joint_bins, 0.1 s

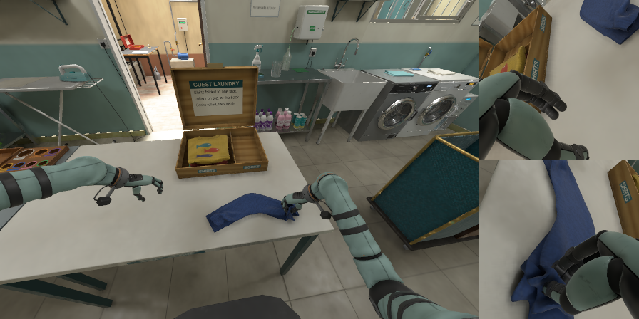R joints 14 27 3 104 89 -110 -11, 422 -270 831, -5 -7 -100, 50 86 -8, 1, tips 15 36 102, 18 49 105, 4 50 105. L joints 76 72 -90 93 129 -39 -32, 515 249 914, -1 0 -100, -50 87 0, 43, tips 13 -12 105, 18 -67 106, 4 -67 105. Torso joints 276. Base. Head -9 37. Camera 127 -13 1410, 73 -12 -68, -15 -99 1

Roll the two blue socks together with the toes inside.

135 132 119 128 128 120 143 0 128 129 127 128 128 128 128 128 128 128 128 128 128 128 128 128 136 128 128 128 128 128 128 128 128 128 128 128 128 128 128 128
